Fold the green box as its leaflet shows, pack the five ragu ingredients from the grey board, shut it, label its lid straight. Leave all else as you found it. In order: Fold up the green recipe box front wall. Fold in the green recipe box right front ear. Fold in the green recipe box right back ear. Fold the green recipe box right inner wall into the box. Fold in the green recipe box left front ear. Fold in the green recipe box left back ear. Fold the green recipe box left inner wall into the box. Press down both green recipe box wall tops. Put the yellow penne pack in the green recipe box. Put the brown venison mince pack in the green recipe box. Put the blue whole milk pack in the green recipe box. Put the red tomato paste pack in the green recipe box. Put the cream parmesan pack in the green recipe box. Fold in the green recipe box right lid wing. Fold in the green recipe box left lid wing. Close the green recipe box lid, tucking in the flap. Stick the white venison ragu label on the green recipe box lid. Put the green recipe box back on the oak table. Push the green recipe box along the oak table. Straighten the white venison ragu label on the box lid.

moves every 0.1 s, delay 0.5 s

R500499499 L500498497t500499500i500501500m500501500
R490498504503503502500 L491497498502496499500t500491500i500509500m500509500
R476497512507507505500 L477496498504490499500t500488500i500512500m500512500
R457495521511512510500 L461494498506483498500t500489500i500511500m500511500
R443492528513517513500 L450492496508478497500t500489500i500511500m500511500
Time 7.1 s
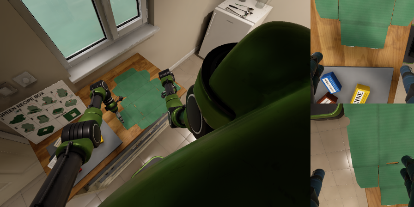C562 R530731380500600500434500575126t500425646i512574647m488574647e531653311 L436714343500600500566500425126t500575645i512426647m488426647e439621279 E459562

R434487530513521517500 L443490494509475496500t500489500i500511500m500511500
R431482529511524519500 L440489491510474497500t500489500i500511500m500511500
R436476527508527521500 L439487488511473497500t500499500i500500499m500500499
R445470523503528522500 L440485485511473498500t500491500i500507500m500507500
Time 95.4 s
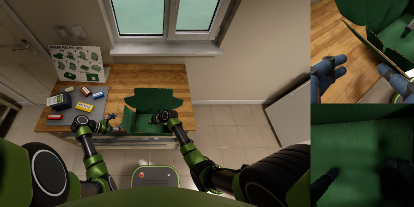C560 R507736342503598518600498498080t500451646i512547647m488548646e554659255 L442708336542568560576510436052t500534646i512466647m488466646e450659241 E500560

L516505508479490489500t500501500
Rt500495500 L515505509479491489500
L516506509479491489500t500502500
Rt500496500 L516507509480492489500
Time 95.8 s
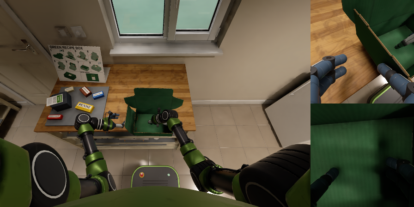C560 R507736342502598518600498498080t500451646i512547647m488548646e554659255 L447708338545573552583487446052t500535646i512466647m488466646e448659244 E500560

L518509509481493488500
L520511509485495486500
L523514509488498484500
L524515506492500484500
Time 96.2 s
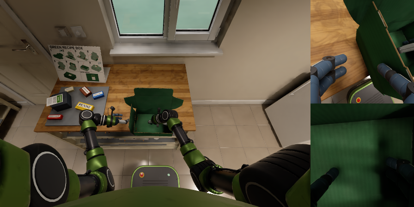C560 R507736342503598517600497498080t500451646i512547647m488548647e554659255 L452710340550578539585465460052t500535646i512466647m488466646e446659249 E500560

Rm500497501 L523514502495501485500
L520512497497501489500
L518510492499501492500
L515509490499501497500t500504500
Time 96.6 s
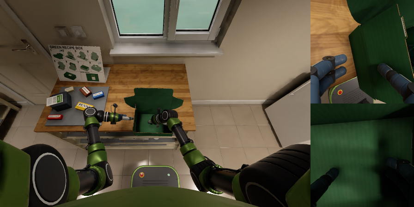C560 R507736342503598517600497498080t500451645i512547647m488548647e554659255 L458713343558576529581449471052t500535645i512466647m488466646e444659255 E500560

Rm500496500 L514508491498499503500
L511508495496497511500t500503501
L510508499495495517500
L508509502494493521500
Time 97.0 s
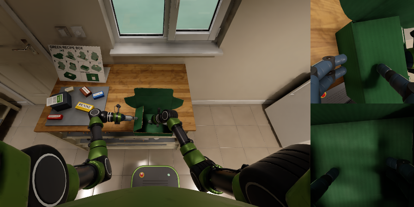C560 R507736342503598517600497498080t500451645i512547647m488548647e555659255 L465716342569568525572436473051t500534645i512466647m488466646e443658259 E500560

L508510503494493522500
L507512504493493523500t500499500
Rt500497501 L506515504493493523500t500498500
L506517505493493524500t500498500
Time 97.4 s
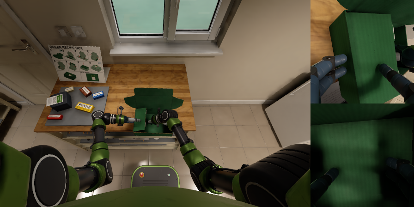C560 R507736342503598517600497498080t500451645i512547647m488548646e554659255 L469719340561575524579443478055t500538646i512466647m488466646e445659254 E500560

L505519504493494524500t500497500
L504516504495495520500
L502511503497497513500
Rt500498501 L501506502
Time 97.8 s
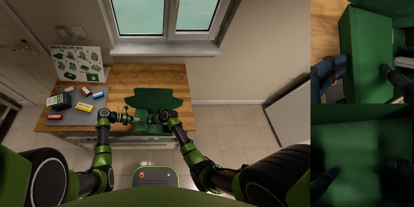C560 R507736342503598518600497498080t500451645i512547647m488548646e554659255 L470723341541588521591461487055t500538646i512466647m488466646e447659250 E500560

Rm500496501
hold
hold
L498506501499500504500i500505500m500505500
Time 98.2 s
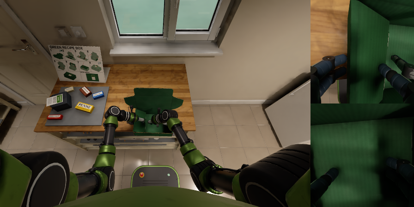C560 R507736342503598518600498498080t500451645i512547647m488548646e554659255 L471728342518597517598482494053t500536646i512466647m488466646e447659250 E500560

L496510501498499507500
L495514502498498510500i500505500
Rt500498501 L494514502498498511500i500505500m500505500
L494513502498499510500i500505500m500505500
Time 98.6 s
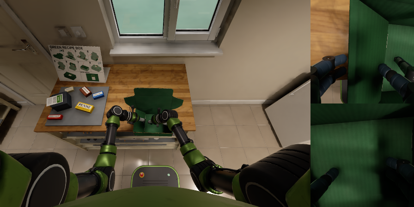C560 R507736342503598518600497498080t500451645i512547647m488548647e554659255 L471728342517597517599484495053t500536646i512466647m488466646e447659250 E500560

L494511502499499508500i500505500m500505500
L494510502499499506500i500505500m500505500
L495508501i500505500m500505500
Rt500499501m500495500 L495506501i500505500m500505500
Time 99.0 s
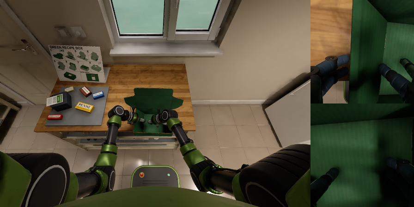C560 R507736342503598517600497498080t500451645i512547647m488548647e554659255 L470732342508599515600492497048t500536646i512471647m488471647e447659250 E500560

L495505501i500505500m500505500
L495505501i500505500m500505500
L496504500i500505500m500505500
L497503500i500505500m500505500
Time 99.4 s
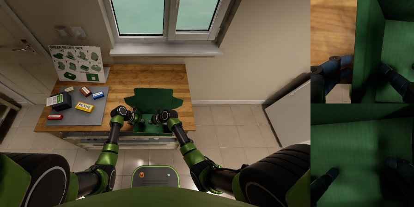C560 R507736342503598517600497498080t500451646i512547647m488548647e554659255 L468735342501599514600500498042t500536646i512477647m488477646e448659252 E500560

L497502500i500505500m500505500
Li500505500m500505500
L497501501t500499500i500505500m500505500
Rm500495501 L497501501t500499500i500505500m500505500
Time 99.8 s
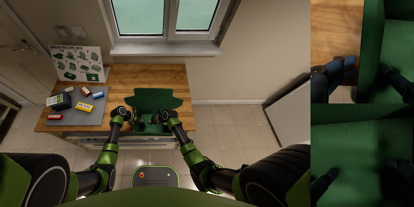C560 R507736342503598517600498498080t500451646i512547647m488548646e554659255 L466736342500599514600500498036t500536646i512483647m488482646e447659252 E500560

Li500505500m500505500
Lt500499500i500505500m500505500
Rt500500501 Lt500499500i500505500m500505500
Lt500493499i500504498m500504498
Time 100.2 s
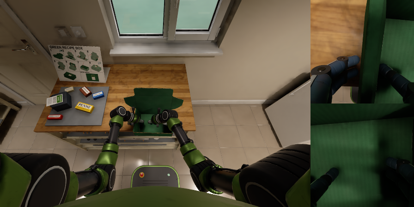C560 R507736342502598517600498498080t500451646i512547647m488548646e554659255 L466736342500599514600500498031t500537646i512489647m488489647e447659252 E500560

Lt500481495i500511494m500511494
Lt500470491i500518490m500517490
Lt500469490i500520489m500519489
Lt500471491i500521489m500520490
L498500500i500522488m500521489
